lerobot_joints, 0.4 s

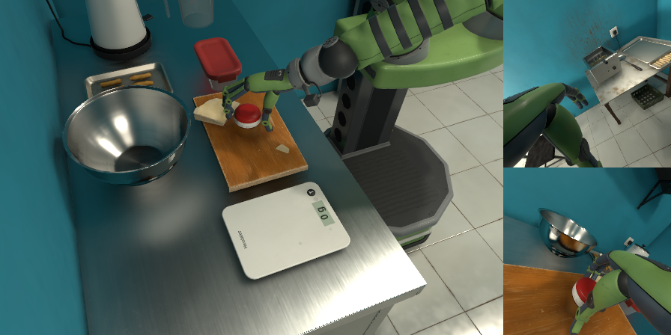R joints -22 59 -98 134 -10 8 86, 220 -677 71, -16 -25 -96, -52 -80 29, 82, tips 15 -7 144, 23 90 144, 6 91 144. L joints -51 25 -13 98 -45 46 62, 577 -46 284, 0 0 -100, -100 0 0, 118, tips 15 27 141, 23 -110 144, 6 -110 144. Torso joints 495. Camera 864 -924 722, -60 23 -77, 35 93 1
{"right_j1.pos": -22.0, "right_j2.pos": 58.6, "right_j3.pos": -97.6, "right_j4.pos": 133.5, "right_j5.pos": -10.0, "right_j6.pos": 8.3, "right_j7.pos": 85.6, "right_grip.pos": 69, "right_thumb_x.pos": 14.8, "right_thumb_y.pos": -6.6, "right_thumb_z.pos": 144.0, "right_index_x.pos": 23.4, "right_index_y.pos": 89.8, "right_index_z.pos": 144.4, "right_middle_x.pos": 6.0, "right_middle_y.pos": 90.6, "right_middle_z.pos": 144.1, "left_j1.pos": -50.7, "left_j2.pos": 25.4, "left_j3.pos": -13.5, "left_j4.pos": 98.2, "left_j5.pos": -44.9, "left_j6.pos": 46.4, "left_j7.pos": 61.5, "left_grip.pos": 100, "left_thumb_x.pos": 15.1, "left_thumb_y.pos": 27.5, "left_thumb_z.pos": 140.9, "left_index_x.pos": 23.2, "left_index_y.pos": -110.2, "left_index_z.pos": 143.8, "left_middle_x.pos": 6.1, "left_middle_y.pos": -110.3, "left_middle_z.pos": 143.7, "t1.pos": 494.5}

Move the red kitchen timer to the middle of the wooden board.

{"right_j1.pos": -23.6, "right_j2.pos": 57.7, "right_j3.pos": -99.4, "right_j4.pos": 133.5, "right_j5.pos": -10.6, "right_j6.pos": 9.5, "right_j7.pos": 84.8, "right_grip.pos": 78, "right_thumb_x.pos": 14.8, "right_thumb_y.pos": -12.9, "right_thumb_z.pos": 142.6, "right_index_x.pos": 23.4, "right_index_y.pos": 94.1, "right_index_z.pos": 143.4, "right_middle_x.pos": 6.0, "right_middle_y.pos": 94.9, "right_middle_z.pos": 143.1, "left_j1.pos": -50.8, "left_j2.pos": 25.3, "left_j3.pos": -13.5, "left_j4.pos": 98.2, "left_j5.pos": -45.0, "left_j6.pos": 46.4, "left_j7.pos": 61.5, "left_grip.pos": 100, "left_thumb_x.pos": 15.1, "left_thumb_y.pos": 27.5, "left_thumb_z.pos": 140.9, "left_index_x.pos": 23.2, "left_index_y.pos": -110.2, "left_index_z.pos": 143.8, "left_middle_x.pos": 6.1, "left_middle_y.pos": -110.3, "left_middle_z.pos": 143.7, "t1.pos": 494.6}
